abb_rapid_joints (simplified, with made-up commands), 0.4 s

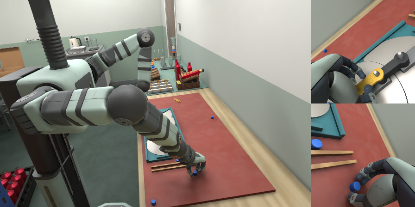R joints 104 18 31 96 5 14 -57, 522 -77 829, -1 0 -100, 76 65 -1, 26, tips 13 20 104, 20 58 106, 5 59 105, -8 33 55. L joints 118 16 6 135 -1 52 0, 388 178 854, 0 -24 -97, -98 -19 5, 8, tips 15 -24 91, 15 -51 92, 5 -38 54, -8 -35 49. Torso joints 770. Base. Camera 466 -693 1434, -10 90 -43, 99 6 -10
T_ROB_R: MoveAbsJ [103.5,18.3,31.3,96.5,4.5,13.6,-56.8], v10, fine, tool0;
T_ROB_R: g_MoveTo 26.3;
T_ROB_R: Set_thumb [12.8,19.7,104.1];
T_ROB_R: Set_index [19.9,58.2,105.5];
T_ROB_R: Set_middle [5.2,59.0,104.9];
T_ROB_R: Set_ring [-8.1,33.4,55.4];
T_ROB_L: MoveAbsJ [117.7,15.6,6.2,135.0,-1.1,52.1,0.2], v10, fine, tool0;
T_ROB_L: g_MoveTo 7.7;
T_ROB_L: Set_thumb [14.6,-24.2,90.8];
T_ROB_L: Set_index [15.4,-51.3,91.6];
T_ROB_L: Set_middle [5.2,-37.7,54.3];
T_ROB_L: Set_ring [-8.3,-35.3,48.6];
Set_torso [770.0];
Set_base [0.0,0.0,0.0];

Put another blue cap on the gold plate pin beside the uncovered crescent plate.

T_ROB_R: MoveAbsJ [103.0,18.1,31.2,96.1,4.2,13.7,-56.9], v10, fine, tool0;
T_ROB_R: g_MoveTo 10.2;
T_ROB_R: Set_thumb [12.8,27.7,104.2];
T_ROB_R: Set_index [19.9,49.6,105.5];
T_ROB_R: Set_middle [5.2,49.4,105.0];
T_ROB_R: Set_ring [-8.1,33.4,54.8];
T_ROB_L: MoveAbsJ [117.7,15.3,6.4,135.1,-0.7,52.2,0.7], v10, fine, tool0;
T_ROB_L: g_MoveTo 15.3;
T_ROB_L: Set_thumb [13.6,-18.2,90.9];
T_ROB_L: Set_index [14.5,-58.9,91.8];
T_ROB_L: Set_middle [5.2,-36.7,58.3];
T_ROB_L: Set_ring [-8.3,-33.6,51.6];
Set_base [0.0,-0.1,0.0];
